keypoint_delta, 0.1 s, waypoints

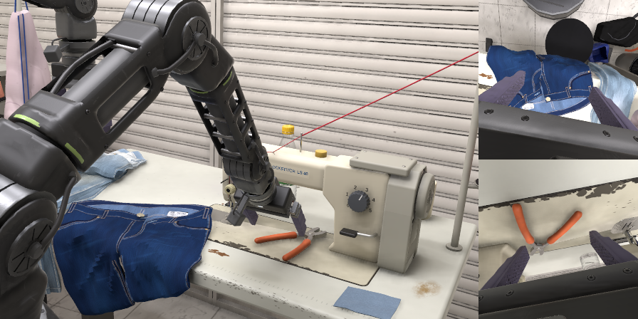R 96 481 1049, 30 74 60, -90 0 44, 104. L -316 284 1042, 0 100 0, -86 0 51, 110. Camera 1298, 1 30 95, 100 -2 0

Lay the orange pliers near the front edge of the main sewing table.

R490502512523500437557500506 L500500500501501500501500500
